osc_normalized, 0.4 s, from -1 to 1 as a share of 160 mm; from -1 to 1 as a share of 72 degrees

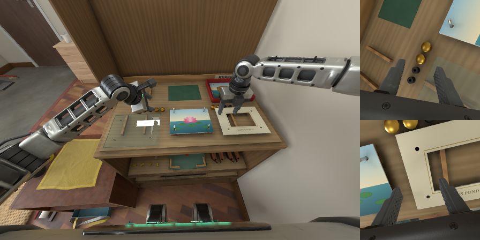R 487 -226 873, 0 0 -100, 4 -100 0, 60. L 525 125 896, 56 -25 -79, -83 -23 -51, 48. Base. Camera 116 -1 1273, 63 -1 -78, -2 -100 0

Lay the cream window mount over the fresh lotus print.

[0.000, 0.000, 0.000, 0.000, 0.000, 0.000, -0.09, 0.028, 0.286, -0.086, 0.203, 0.370, -0.072, 0.12, 0.000, 0.000, 0.000]
